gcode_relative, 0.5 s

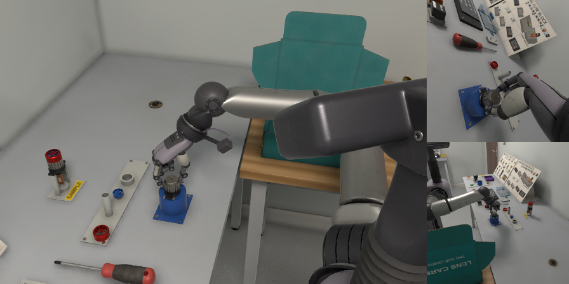R 463 -231 80, -1 -2 -100, 70 71 -2, 15, tips 12 20 104, 13 58 105, 6 36 54, -8 34 49. Base. Camera 103 297 658, 36 -72 -60, -89 -45 1

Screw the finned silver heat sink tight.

G91 G1 X-0.8 Y-0.9 Z-0.2 A0.2 B0.1 C-58.3 S0.0
M100 (middle) 0.0 1.1 -0.3
M100 (ring) 0.0 2.0 -1.4
